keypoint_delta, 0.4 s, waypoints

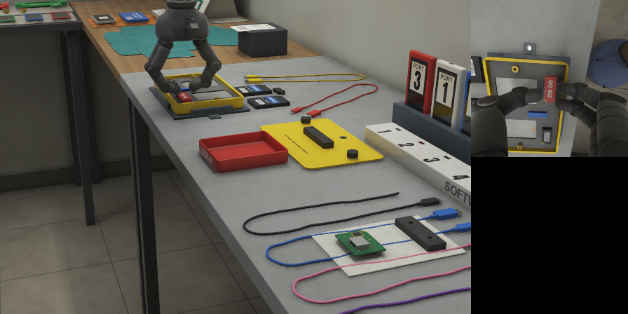R -112 386 1334, -1 100 -1, -95 -1 -32, 21, tips 0 -23 159, 15 21 160, -15 20 160. Base. Camera 1278, 0 37 93, 100 1 0

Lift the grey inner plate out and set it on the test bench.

R501492515481499509517499493t500507497i500494498m500494498 B500500500
